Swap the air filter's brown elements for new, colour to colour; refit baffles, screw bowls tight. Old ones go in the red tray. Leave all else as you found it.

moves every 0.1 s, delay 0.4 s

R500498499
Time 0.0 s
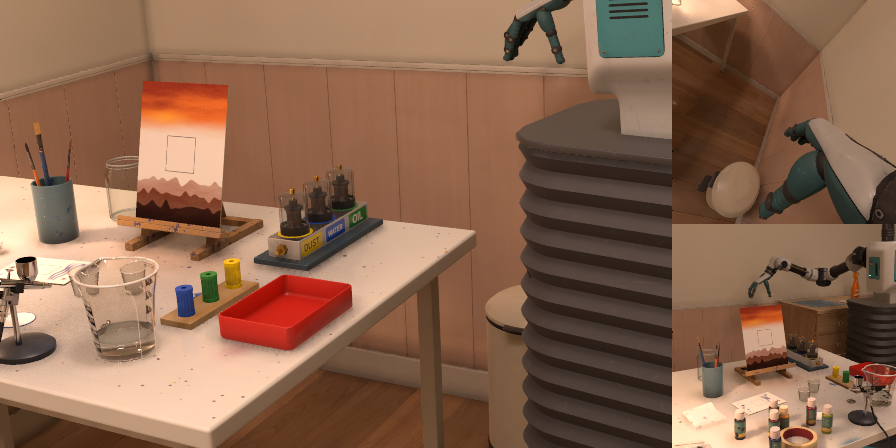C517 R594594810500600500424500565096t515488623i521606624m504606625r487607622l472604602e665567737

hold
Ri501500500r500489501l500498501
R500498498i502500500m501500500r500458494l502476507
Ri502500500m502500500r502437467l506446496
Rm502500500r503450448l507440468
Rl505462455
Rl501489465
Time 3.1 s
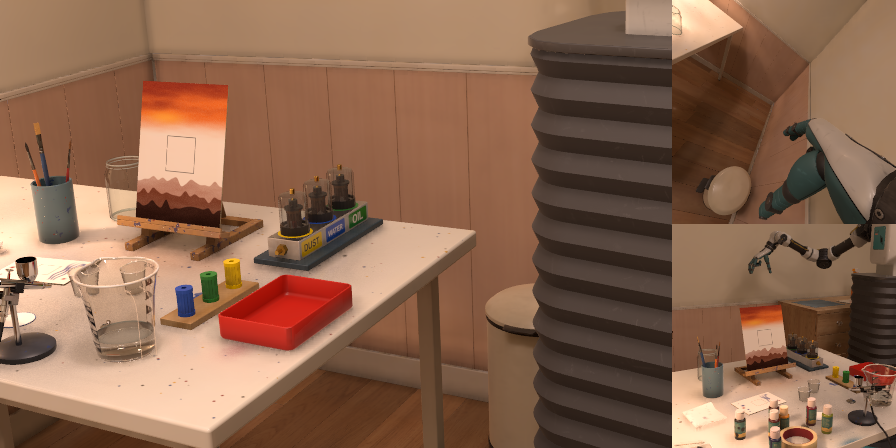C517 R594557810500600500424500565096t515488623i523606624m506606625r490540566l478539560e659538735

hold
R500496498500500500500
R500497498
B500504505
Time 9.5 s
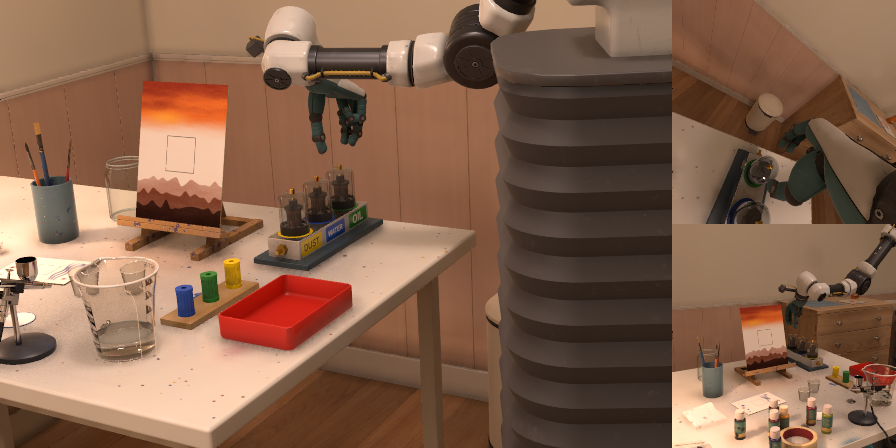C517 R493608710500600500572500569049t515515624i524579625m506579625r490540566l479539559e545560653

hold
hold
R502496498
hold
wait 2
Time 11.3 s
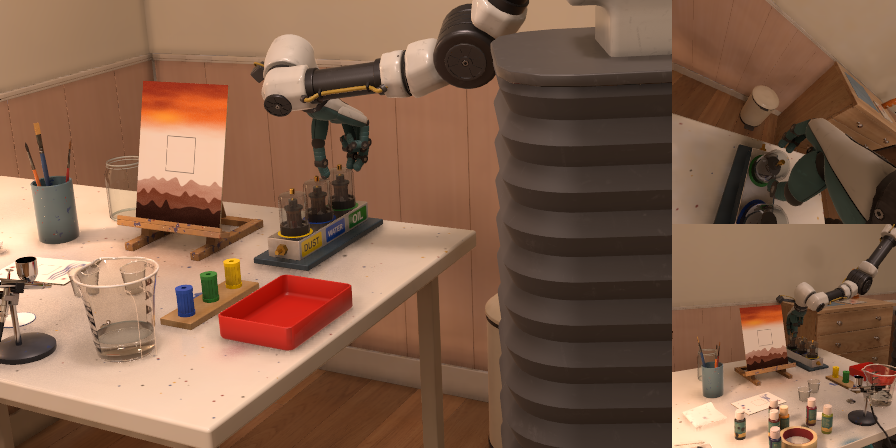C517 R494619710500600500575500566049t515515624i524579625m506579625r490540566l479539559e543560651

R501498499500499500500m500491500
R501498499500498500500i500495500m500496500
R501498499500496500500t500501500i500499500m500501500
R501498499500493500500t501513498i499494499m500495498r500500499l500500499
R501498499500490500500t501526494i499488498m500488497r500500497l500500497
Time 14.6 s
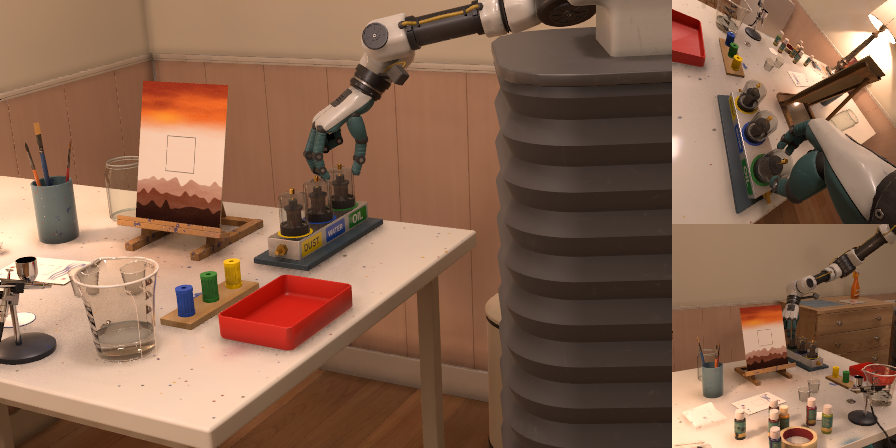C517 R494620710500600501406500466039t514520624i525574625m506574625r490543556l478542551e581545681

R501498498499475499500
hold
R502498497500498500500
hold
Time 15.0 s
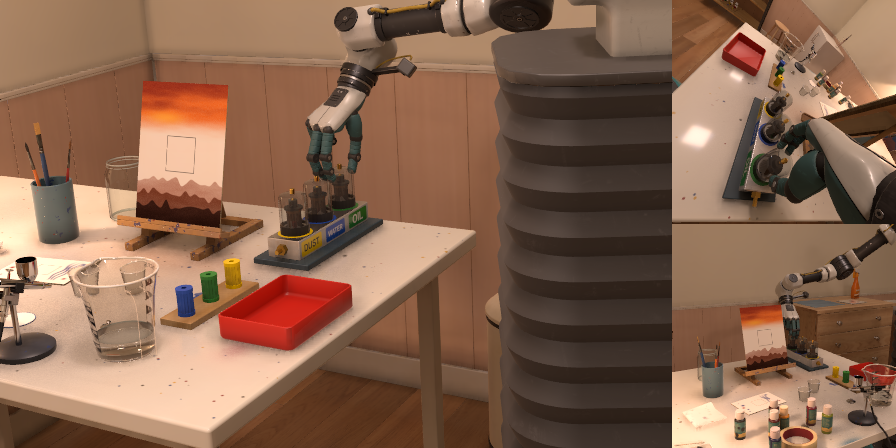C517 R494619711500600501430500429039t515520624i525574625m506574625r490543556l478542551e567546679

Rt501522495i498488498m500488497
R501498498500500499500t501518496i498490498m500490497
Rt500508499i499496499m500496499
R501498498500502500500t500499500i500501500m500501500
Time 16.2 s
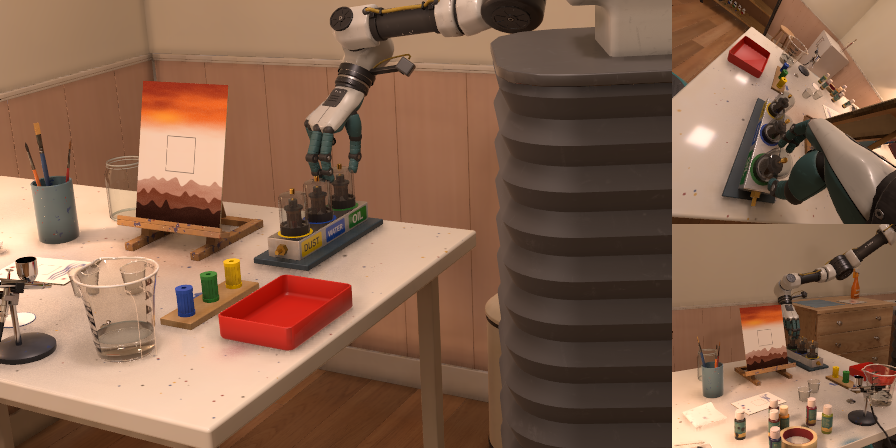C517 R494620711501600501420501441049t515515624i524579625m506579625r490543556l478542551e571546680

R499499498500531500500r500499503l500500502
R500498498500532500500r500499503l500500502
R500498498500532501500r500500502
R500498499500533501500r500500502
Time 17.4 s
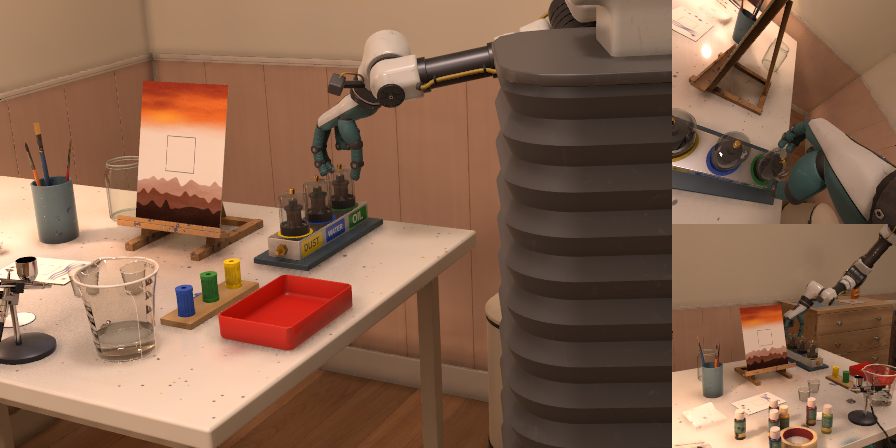C517 R494619710499600500435500576049t515515624i524578625m506579625r490540566l479540559e588559667

R500499499500555499500
R500498499500556499500
R500498499500547499500
R500497498500526499500
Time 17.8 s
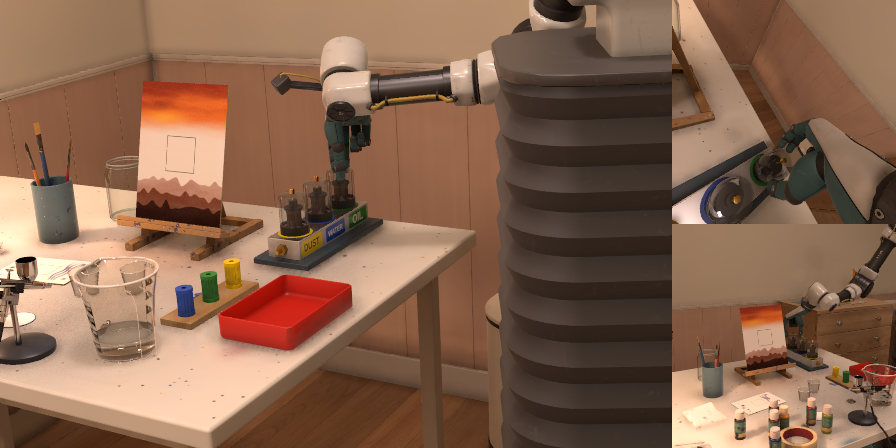C517 R494619710499600499510501599049t515515624i524578625m506579625r490540566l478539560e570567654

R502498498500509499500
hold
hold
R500498499500498500500t500505500i499495500m500495500
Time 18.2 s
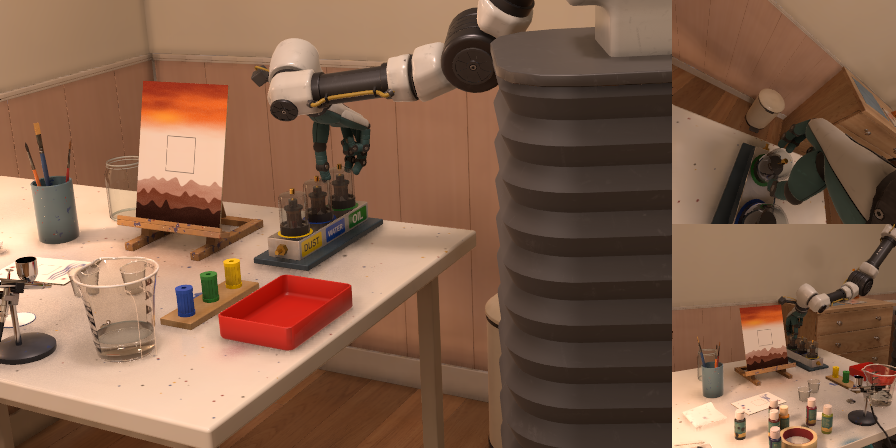C517 R493619710499600500574500567049t515515624i524578625m506579625r490540566l478539560e544561650

R500498500500492500500
R501498500500474500500t500505500i500495500m500495500
R501498500500455500500i500498500m500499500
R502498499500445500500t500511498i500495499m500496499r500500498l500501498
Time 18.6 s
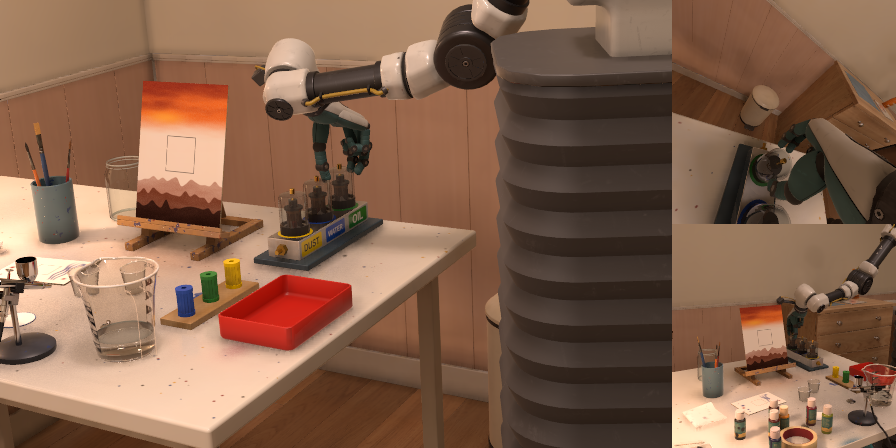C517 R494619710500600500575500567046t515516624i524577625m506578625r490540566l478539560e543561650

R501498499500443500500t501519496i499492498m500493497r500500497l501500497
R501498499500444500500t500521495i499490498m500491497r500500497l501501497
R501498499500444501500t500521495i499489498m500490497r500500497l501501497
R500498499500443501500i499488498r500500497
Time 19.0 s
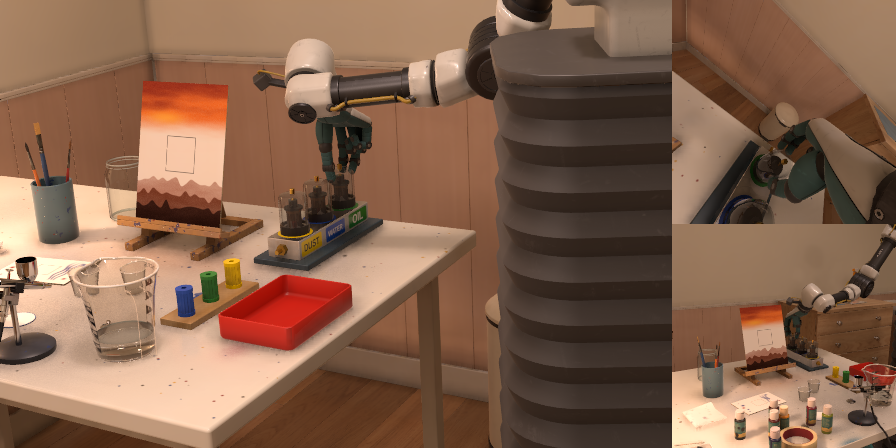C517 R494619710500600500537500593043t516517625i524575626m506575626r490540566l478539559e554565651

R500498499500445501500r500500497l500500498
R500498499499451501500r500500497l500500498
R500498499499458500500
R500498499500462500500t500519496r500501497l500501498
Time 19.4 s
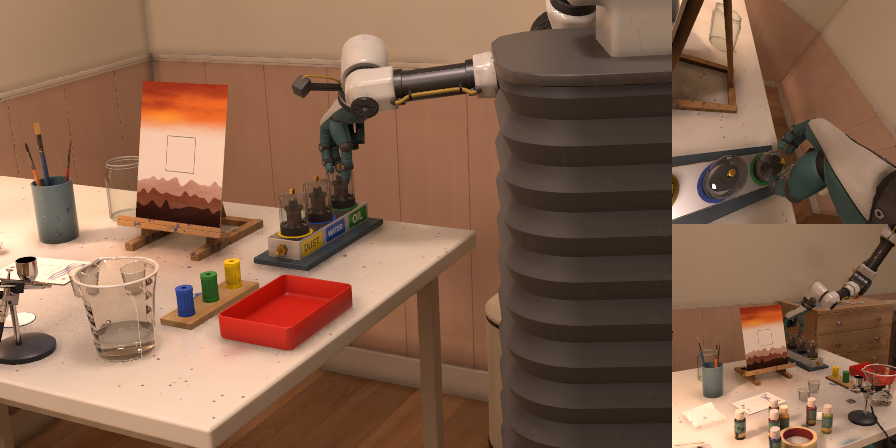C517 R494619710500600500456500590040t516520624i524575625m506574625r490540562l479540556e578565659

R500498499500465500500
R501498499499468500500
R501498499499469500500t502520496r499501499l500501499
R500498499500468500500
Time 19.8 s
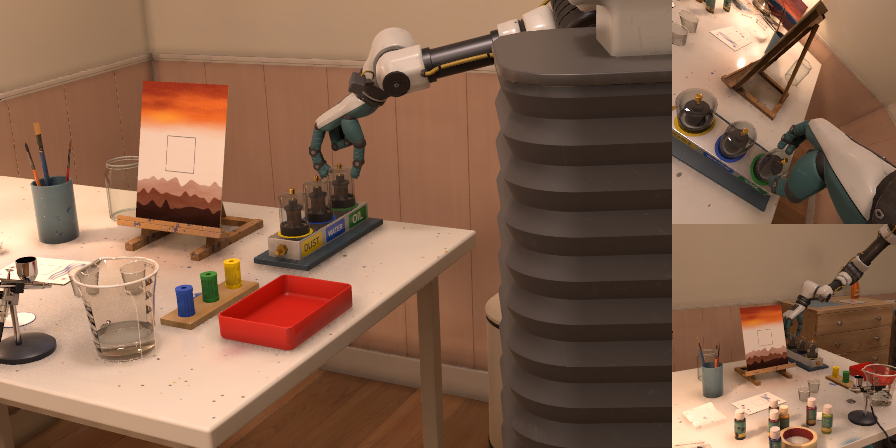C517 R494619710501600500409500541040t515520624i524575625m506575625r490540559l479540553e590554672

R500498499500468500500t502517496i499490498m500491498r500501499
R501498499500467500500t502515497i499491498m500492498r500502499
R501498499500466500500t501514498i499492499m500493499
R500498499500465500500t501515497i499491498m500492498
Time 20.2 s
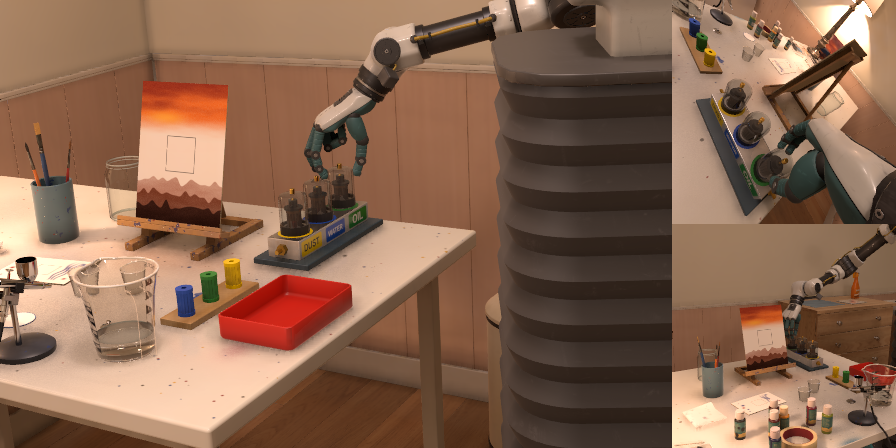C517 R494619710500600500400500494040t514520624i524575625m506575625r490541557l478542552e588546680

R500498499500464499500t501514498i499491499
R501498499500465499500t501514497m500493498
R501498498500476500500t500515497
R501498497t500517496i499490498m500492498
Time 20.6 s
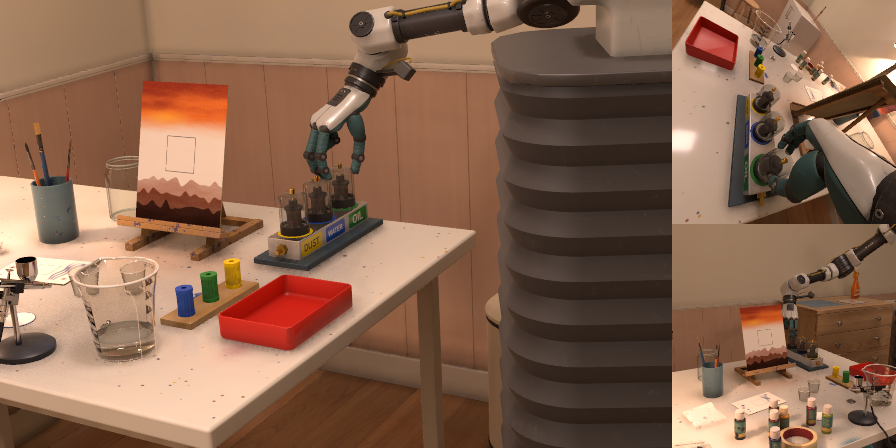C517 R494619710500600500418500443040t515520624i524575625m506575625r490543556l478542551e572546680

Rt500520496i499489498m500491498
Rt500521495
Rt501515498i499493499m500494499
Rt501505499i500497499m500498499
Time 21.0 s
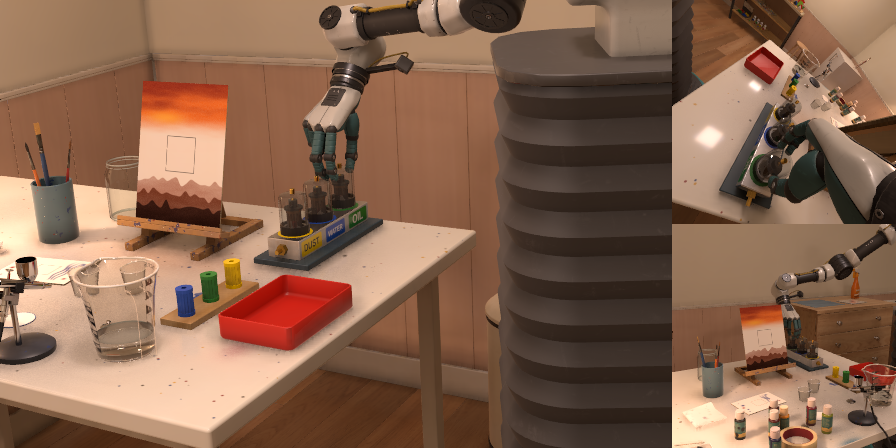C517 R493619710500600500442500419040t516519624i524574625m506574625r490543556l478542551e557545677

R501498498500502500500t501499500i500501500m500501500
R501498499500506500500t500497500i500503500m500503500
R502498499500511500500i500504500m500503500
R502498500501523500500t500498500
R502498499501535500500t500499500r500499502l500499501
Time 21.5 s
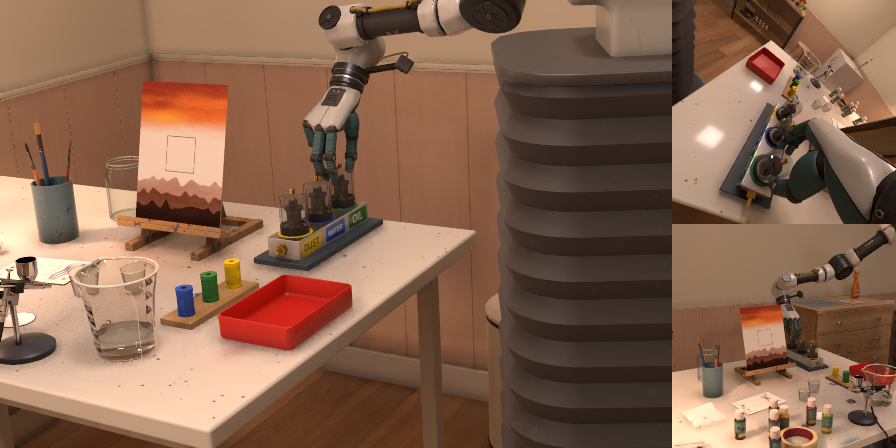C517 R494619710500600500442500419041t515518624i524574625m506574625r490543556l478542551e557545677

R502497498500539500500m500501500r500498504l500498503
R501497498500536501500r500499503l500499502
R500498499500534501500
R499499498500532501500r500500502l501500502
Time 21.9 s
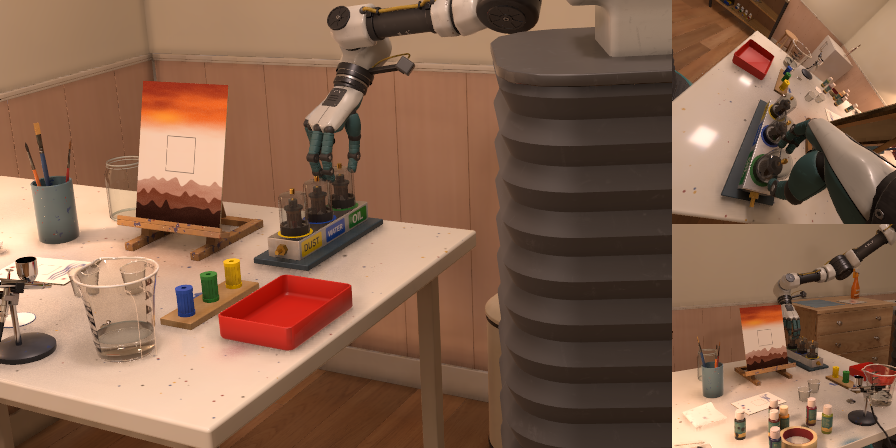C517 R494619711500600500427501431047t515515624i524578625m506577625r490543556l478542551e566546679

R499499498500532500500
R500499498500532500500r500500502
R500498498500532501500r500500502l500500502
R500498499500533501500r500500502
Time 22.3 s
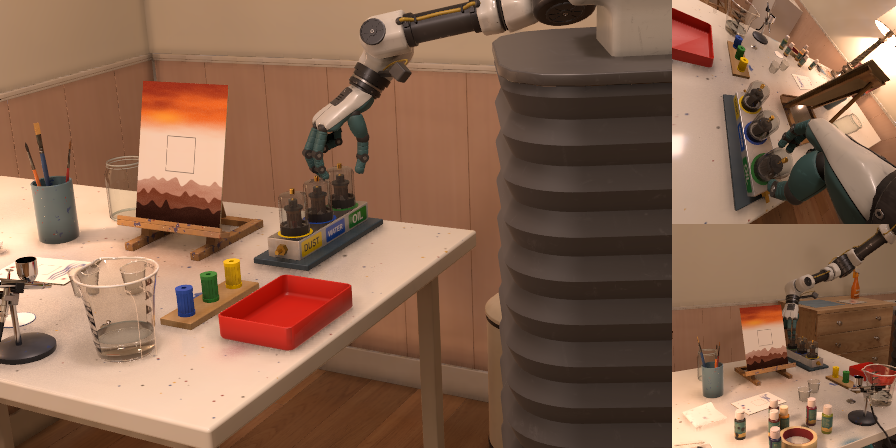C517 R494619710501600500402501478049t515515624i524579625m506578625r490542559l478541553e583545681

R499498499500536500500r500500502l500500502
R499499499500539500500r500500502l500500502
R499499499501543500500r500500502
R499499500501549499500
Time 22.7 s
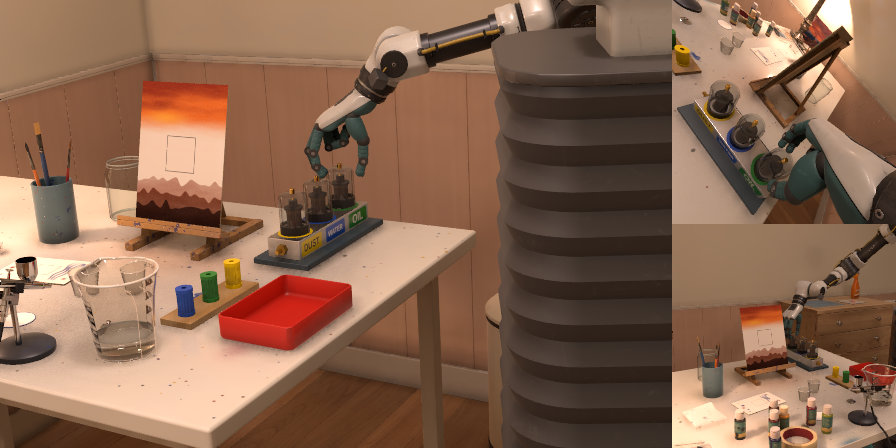C517 R494619710500600500403500524049t515515624i524579625m506578625r490541562l478540556e590549677

R499499500500554499500r500499501l501499501
R499499499500556500500r500499501
R500499499500555499500
R500498499500556499500
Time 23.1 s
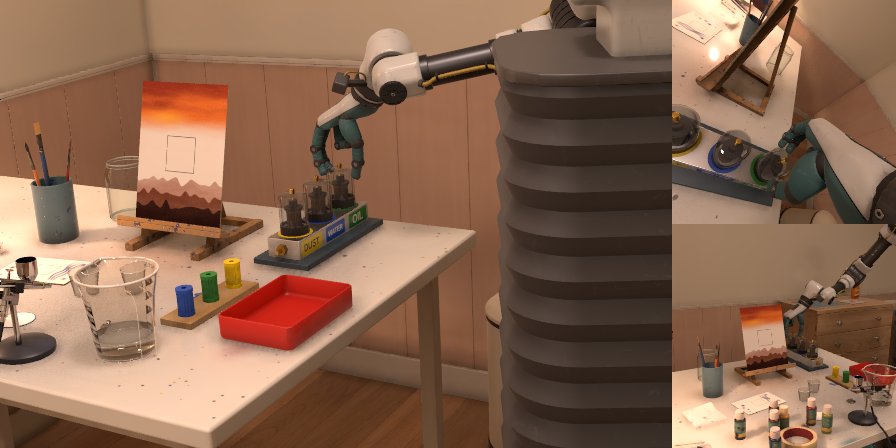C517 R494619710499600500438500579049t515515624i524579625m506578625r490541565l478540558e584562663

R500498499500556499500
R500499499500556499500
R500498499500543498500
R501497498500521499500
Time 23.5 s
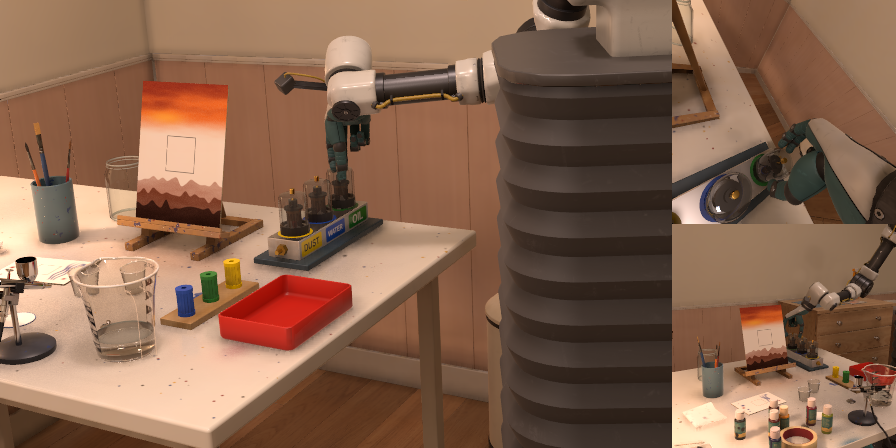C517 R494619710499600499504501600049t515515624i524579625m506578625r490541566l479539559e568567654

hold
hold
hold
R500498500500498500500t500505500i500495500m500495500
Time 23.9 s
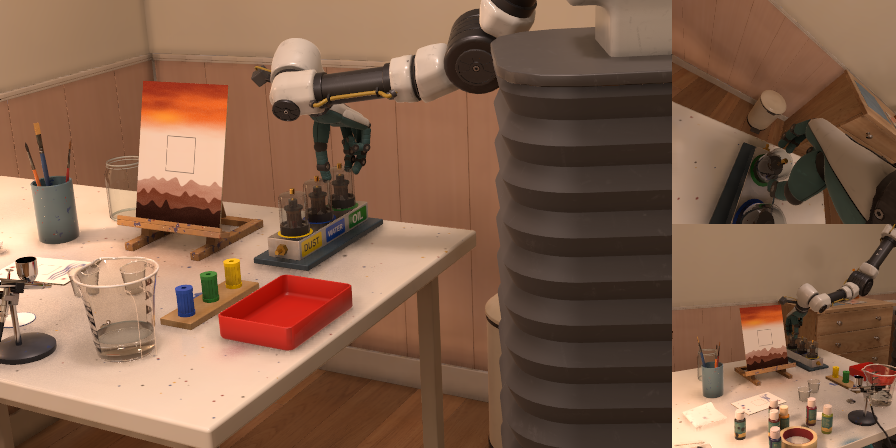C517 R493619710500600500571500570049t515515624i524579625m506578625r490540566l479539559e545561650

R500498500500493500500
R500499499500474500500t500505500i500495500m500495500
R501499499500455500500t500501500i499500500m501500500
R502498499500446500500t500508499i499497500m500496499r500500499l500500499
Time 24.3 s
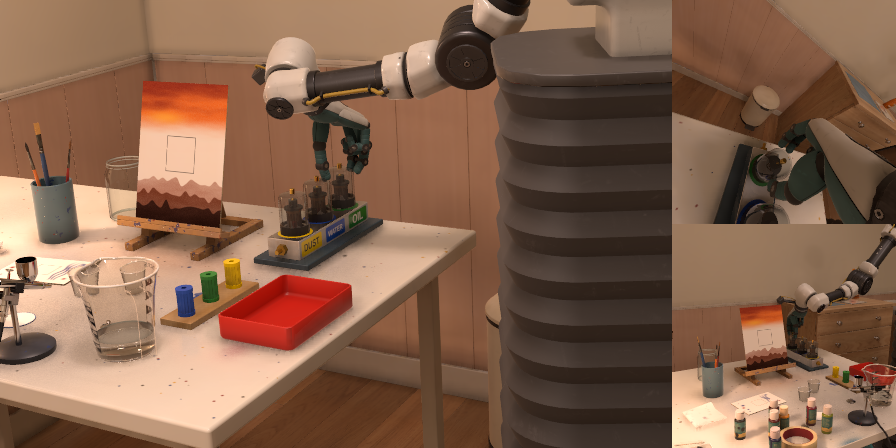C517 R494619710500600500575500566049t515515624i524579625m506578625r490540566l479539559e544561650

R501498499500444500500t501516497i499493499m500493498r500500497l500500497
R501498499500443500500t500521495i499490498m500490497
R500498499500443500500r500500497l501501497
R500498499500443501500t500520495i499489498m500489497r500500497
